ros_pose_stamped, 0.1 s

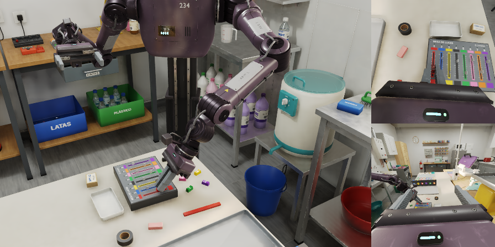R 432 -260 359, 84 53 -7, 54 -84 7, 110. L 622 5 52, 30 -54 -79, -87 -50 1, 10. Camera 1438 161 752, -86 -8 -50, -10 100 0
right_pose: {position: {x: 0.4316, y: -0.2599, z: 0.3590}, orientation: {x: -0.696, y: -0.227, z: -0.660, w: 0.168}}
right_gripper: {position: 0.1100}
left_pose: {position: {x: 0.6217, y: 0.0050, z: 0.0523}, orientation: {x: 0.818, y: -0.473, z: 0.282, w: 0.167}}
left_gripper: {position: 0.0097}

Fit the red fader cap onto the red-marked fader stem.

right_pose: {position: {x: 0.4318, y: -0.2597, z: 0.3592}, orientation: {x: -0.695, y: -0.228, z: -0.661, w: 0.167}}
left_pose: {position: {x: 0.6220, y: 0.0059, z: 0.0523}, orientation: {x: 0.819, y: -0.472, z: 0.280, w: 0.165}}
left_gripper: {position: 0.0004}
